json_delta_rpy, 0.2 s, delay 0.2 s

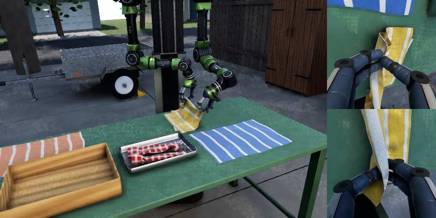R 231 87 95, 31 -30 -90, 34 -85 40, 0, tips 0 -5 142, 12 7 145, -12 7 145. L 421 170 102, 1 -42 -91, 35 -85 40, 0, tips 0 5 143, 12 -6 145, -12 -6 145. Base. Camera 1731 -36 673, -92 -1 -39, 1 100 -5

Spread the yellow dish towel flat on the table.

{"right": {"position": {"x": -7.4, "y": 19.3, "z": -17.6}, "rotation": {"roll": -1.4, "pitch": -2.9, "yaw": 1.3}}, "left": {"position": {"x": -8.5, "y": 20.8, "z": -19.2}, "rotation": {"roll": -2.2, "pitch": -0.8, "yaw": 0.0}}}
